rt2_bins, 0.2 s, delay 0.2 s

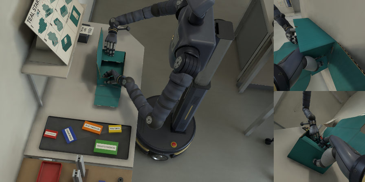R 475 -149 68, -2 63 -78, -3 78 63, 54, tips 15 13 124, 21 80 125, 4 83 125, -13 79 122, -28 81 109. L 486 60 34, 81 8 -58, 1 99 14, 0, tips 16 -39 124, 21 -52 126, 5 -48 124, -12 -44 120, -27 -47 109. Base. Camera 329 1092 1531, -3 -55 -83, -99 -10 10

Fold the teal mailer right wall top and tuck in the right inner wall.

0 128 128 121 94 126 128 142 128 131 128 128 125 128 128 125 128 128 127 128 128 125 128 128 128 128 128 128 128 254 127 129 128 128 129 127 128 127 128 128 128 128 128 128 128 128 128 128
